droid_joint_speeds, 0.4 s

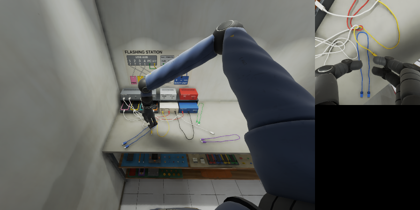R joints 109 17 -127 108 -56 7 -32, 696 -32 88, 0 0 -100, -87 -48 0, 24, tips 0 -24 159, 15 23 160, -15 22 160. Torso joints 747. Base. Camera 142 -17 753, 75 -11 -65, -15 -99 0

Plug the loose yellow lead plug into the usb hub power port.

[-0.09, 0.04, -0.03, 0.06, 0.02, -0.13, -1.50, 0.85, 0.000, 0.000, 0.000, 0.000, 0.000, 0.000, 0.000, 0.000, 0.000, 0.005, 0.000, 0.000, 0.000]
